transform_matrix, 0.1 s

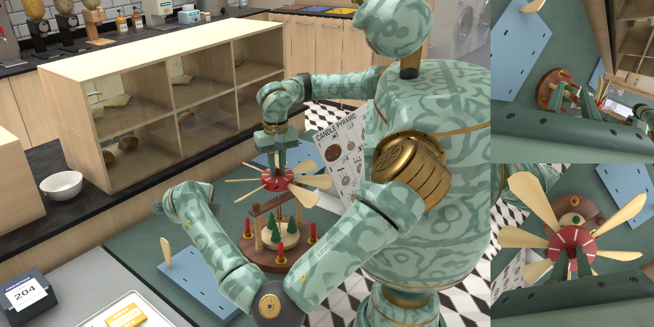R 361 -97 267, 0 0 -100, 85 52 0, 17. L 499 89 243, 11 -76 -65, -6 -65 76, 30. Base. Camera 129 901 853, 27 -84 -48, -96 -27 -7
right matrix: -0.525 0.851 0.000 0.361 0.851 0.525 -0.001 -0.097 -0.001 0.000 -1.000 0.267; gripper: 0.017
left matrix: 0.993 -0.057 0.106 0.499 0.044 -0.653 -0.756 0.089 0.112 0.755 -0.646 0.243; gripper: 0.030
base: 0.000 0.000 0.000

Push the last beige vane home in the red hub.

right matrix: -0.525 0.851 0.000 0.361 0.851 0.525 -0.001 -0.097 -0.001 0.000 -1.000 0.268; gripper: 0.000
left matrix: 0.972 -0.155 0.176 0.524 0.007 -0.730 -0.684 0.092 0.234 0.666 -0.708 0.232
